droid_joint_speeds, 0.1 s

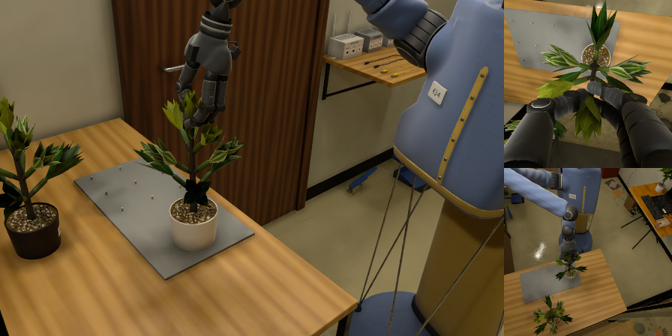R joints 132 23 -115 103 -72 20 56, 791 -57 329, 26 0 -96, -37 92 -11, 0, tips 0 -11 176, 15 7 176, -15 12 178. Torso joints 625. Base. Camera 1019 827 772, -33 -78 -53, -93 36 4

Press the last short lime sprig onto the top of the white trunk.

[0.02, 0.00, -0.05, 0.02, 0.05, 0.00, 0.02, 1.00, 0.000, 0.000, 0.000, 0.000, 0.000, 0.000, 0.000, 0.000, 0.000, -0.004, 0.000, 0.000, 0.00]
